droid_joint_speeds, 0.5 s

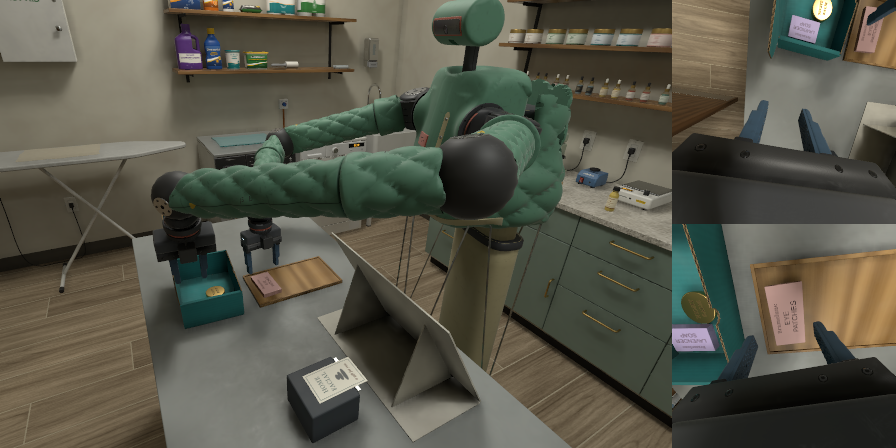R joints 73 25 -90 103 73 -87 147, 703 45 90, 0 0 -100, -93 -36 0, 77. L joints 102 49 -111 89 108 -68 -46, 877 303 250, 3 -24 -97, -99 -14 0, 43. Torso joints 804. Base. Camera 782 1048 715, -26 -86 -44, -96 28 3

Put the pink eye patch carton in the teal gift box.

[-0.04, 0.00, 0.00, -0.01, -0.04, 0.01, 0.10, 0.33, 0.00, 0.00, 0.00, 0.00, 0.00, 0.00, 0.00, 0.61, -0.001, 0.000, 0.000, 0.000]
